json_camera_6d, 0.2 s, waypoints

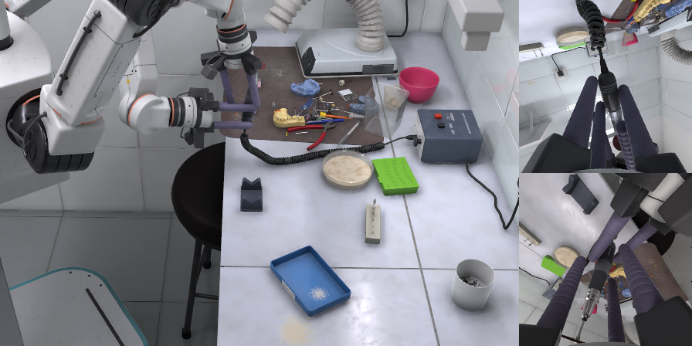R -28 -172 1698, 17 76 63, -98 19 4, 59. L -26 -136 1719, 93 -1 36, -29 -63 72, 38. Camera 1153, 3 -77 -64
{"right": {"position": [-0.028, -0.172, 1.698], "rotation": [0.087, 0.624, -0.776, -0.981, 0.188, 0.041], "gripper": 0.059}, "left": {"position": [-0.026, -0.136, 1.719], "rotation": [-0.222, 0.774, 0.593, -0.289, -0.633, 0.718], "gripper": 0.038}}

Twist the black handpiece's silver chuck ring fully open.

{"right": {"position": [-0.028, -0.172, 1.698], "rotation": [0.089, 0.625, -0.776, -0.981, 0.188, 0.040], "gripper": 0.065}, "left": {"position": [-0.026, -0.136, 1.719], "rotation": [-0.220, 0.775, 0.593, -0.289, -0.632, 0.719], "gripper": 0.029}}
